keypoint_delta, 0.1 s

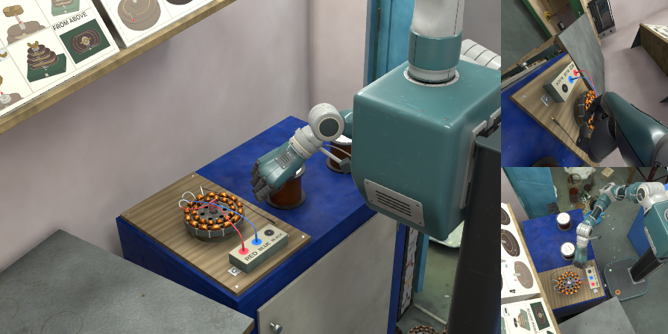R -13 903 1207, -38 88 28, -70 -8 -71, 0, tips 18 36 106, 19 59 108, 6 44 74, -10 40 66, -22 39 60. Base. Camera 969, -3 56 83, 100 5 0

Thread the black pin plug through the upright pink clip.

R490527509521511490514510484t500500500i500500500m500500500r500500500l500500500 B500500500
